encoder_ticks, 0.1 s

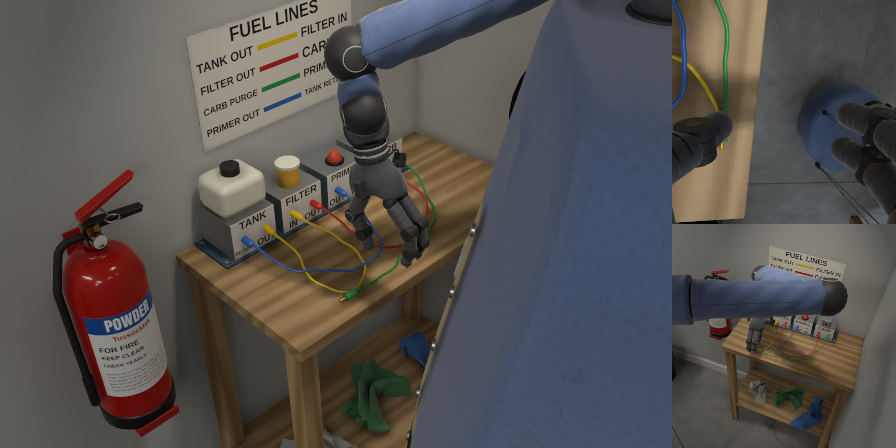R joints 77 87 -100 119 -79 -3 -40, 412 -583 120, -20 5 -98, -92 32 20, 78, tips 0 -51 176, 15 50 178, -15 50 178. Torso joints 888. Base. Camera 64 424 919, 34 -75 -57, -92 -39 -4
2930,3038,909,3404,1154,2011,1599,78,0,-51,176,15,50,178,-15,50,178,888,0,0,2048

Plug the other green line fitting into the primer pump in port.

2892,3022,893,3373,1208,1996,1582,79,0,-51,176,15,50,178,-15,50,178,888,0,0,2048
